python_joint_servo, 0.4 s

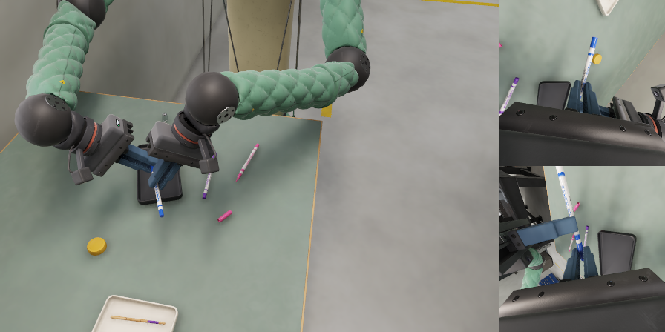R joints 67 8 -53 49 -84 95 2, 953 64 131, -38 61 -70, 39 -58 -71, 9. L joints 51 19 -33 78 57 -82 64, 992 101 133, 31 -48 -82, 45 -69 57, 7. Torso joints 697. Camera 1424 411 702, -66 -19 -72, -28 96 0
right.servo_j([1.163, 0.145, -0.932, 0.853, -1.461, 1.664, 0.036])
right.gripper.move(0.009)
left.servo_j([0.889, 0.337, -0.583, 1.359, 0.987, -1.433, 1.112])
left.gripper.move(0.007)
torso.move(0.697)

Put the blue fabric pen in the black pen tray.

right.servo_j([1.164, 0.146, -0.932, 0.854, -1.459, 1.670, 0.033])
right.gripper.move(0.026)
left.servo_j([0.889, 0.337, -0.584, 1.358, 0.983, -1.430, 1.112])
left.gripper.move(0.000)
